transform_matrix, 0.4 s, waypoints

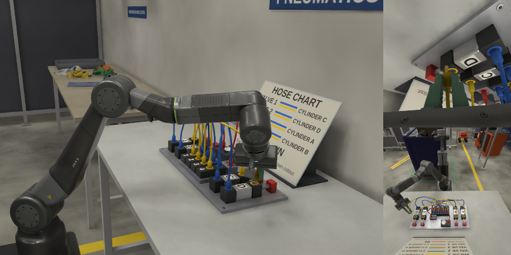R 647 -274 101, 37 43 -83, -79 61 -3, 12. Base. Camera 69 -1106 551, 39 87 -30, 92 -40 2
matrix: -0.491 -0.790 0.367 0.647 -0.666 0.612 0.427 -0.274 -0.562 -0.034 -0.826 0.101; gripper: 0.012
base: 0.000 0.000 0.000

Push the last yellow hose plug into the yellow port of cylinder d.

matrix: -0.444 -0.768 0.463 0.664 -0.541 0.641 0.544 -0.241 -0.714 -0.009 -0.700 0.093; gripper: 0.000
